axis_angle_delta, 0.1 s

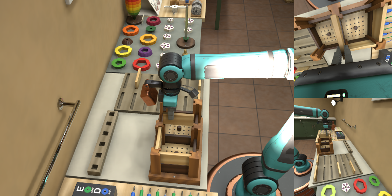R 424 -137 999, 0 0 -100, 41 91 0, 11. Camera 723 760 1928, -17 -73 -66, -96 27 -5

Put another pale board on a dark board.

position: 0.0 0.0 -1.0; rotation: 0.22 0.97 -0.13 0.1; gripper: 0.0
